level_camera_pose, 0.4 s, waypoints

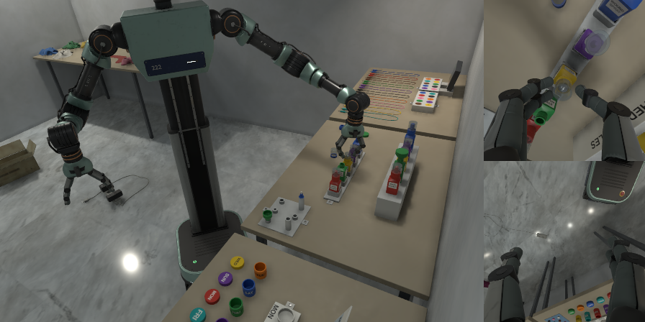R -601 674 894, 0 100 0, 90 0 43, 126, tips 0 -75 146, 12 74 147, -12 74 147. L 384 786 1187, -6 100 2, 100 6 -3, 33, tips 0 25 145, 12 -24 147, -12 -24 147. Base. Camera 897, -5 55 83, 100 9 0
R350669474500600500590500543126t500500500i500500500m500500500 L596697547494600502600506497033t500500500i500500500m500500500 B500500500

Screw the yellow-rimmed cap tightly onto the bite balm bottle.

L596697547494600496565506576033i500501500m500499500
